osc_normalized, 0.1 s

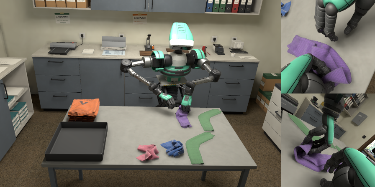R 475 -210 55, 29 25 -93, 69 62 38, 20, tips 15 29 124, 21 65 125, 4 65 125, -12 65 121, -28 68 110. L 485 -90 29, -28 24 -93, -68 63 37, 6, tips 16 -38 123, 21 -59 125, 5 -59 124, -12 -56 122, -27 -57 110. Base. Camera 2065 -936 1012, -86 25 -44, 26 96 3

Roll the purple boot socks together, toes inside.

[0.000, 0.000, 0.000, 0.000, 0.000, 0.000, 0.57, 0.000, 0.000, 0.000, 0.000, 0.000, 0.000, 0.000, 0.000, 0.000, 0.000, 0.000, 0.000, 0.000, 0.000, 0.000, 0.009, -0.002, 0.002, 0.059, 0.066, 0.000, 1.00, 0.001, 0.008, 0.001, 0.000, 0.000, 0.000, 0.000, 0.000, 0.000, 0.000, 0.000, 0.000, 0.000, 0.000, 0.000, 0.000, 0.000, 0.000]
